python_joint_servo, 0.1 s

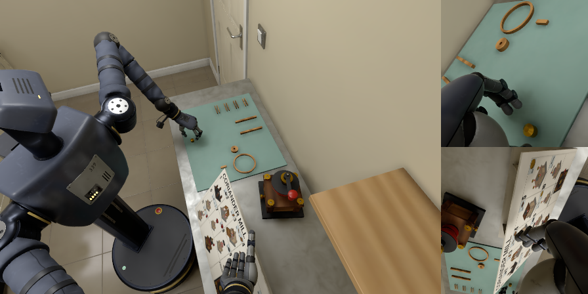R joints 89 14 -61 49 -72 97 -62, 623 8 375, -24 94 -24, 1 -25 -97, 96, tips 15 -12 123, 21 106 124, 4 106 125, -13 107 122, -28 104 102. L joints 68 136 -131 134 -13 -13 83, 152 460 54, 0 0 -100, -98 -19 0, 45, tips 15 -16 125, 24 -77 125, 7 -77 125, -10 -40 66, -21 -39 60. Torso joints 761. Base. Camera 660 -136 1019, -29 50 -82, 91 41 -7
right.servo_j([1.548, 0.247, -1.072, 0.860, -1.257, 1.698, -1.084])
right.gripper.move(0.096)
right.move_thumb(0.015, -0.012, 0.123)
right.move_index(0.021, 0.106, 0.124)
right.move_middle(0.004, 0.106, 0.125)
right.move_ring(-0.013, 0.107, 0.122)
right.move_little(-0.028, 0.104, 0.102)
left.servo_j([1.190, 2.372, -2.288, 2.337, -0.225, -0.219, 1.456])
left.gripper.move(0.045)
left.move_thumb(0.015, -0.016, 0.125)
left.move_index(0.024, -0.077, 0.125)
left.move_middle(0.007, -0.077, 0.125)
left.move_ring(-0.010, -0.040, 0.066)
left.move_little(-0.021, -0.039, 0.060)
torso.move(0.761)
base.move(0.000, 0.000, 0.000)

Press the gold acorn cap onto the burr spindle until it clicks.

left.servo_j([1.246, 2.355, -2.344, 2.308, -0.242, -0.229, 1.448])
left.gripper.move(0.036)
left.move_thumb(0.015, -0.021, 0.125)
left.move_index(0.024, -0.073, 0.125)
left.move_middle(0.007, -0.072, 0.125)
